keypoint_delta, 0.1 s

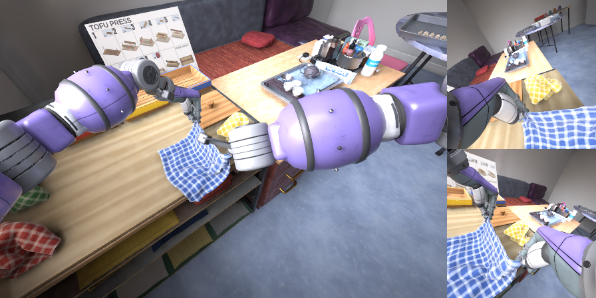R 22 425 332, -24 96 11, 34 -2 94, 0, tips 11 52 122, 22 48 125, 3 53 129, -13 47 122. L -91 425 482, 15 98 -9, -61 2 -79, 0, tips 14 -47 123, 23 -50 126, 4 -44 124, -12 -47 122. Base. Head 0 50. Camera 540, 0 77 64, 100 0 0

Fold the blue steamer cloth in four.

R482500487502500509504499509t509535478i496475486m503481489 L482500491505501505506500504t508464476i495527485m502510494r500499500 B500500500 E500500
